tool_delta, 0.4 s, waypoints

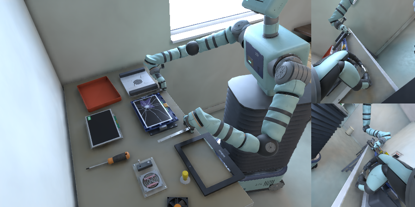R -18 796 1083, 12 96 -26, 39 -28 -88, 5, tips 14 27 90, 15 51 93, 5 38 53. L 98 798 748, -2 100 5, 38 5 -92, 13, tips 15 -23 91, 14 -58 92, 5 -38 52. Base. Camera 797, -5 64 77, 100 8 0

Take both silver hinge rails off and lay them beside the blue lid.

R500499503499500500508t500493501i500507499m500500502 L500500500500500500508t499507500i499495499m500500502 B500500500
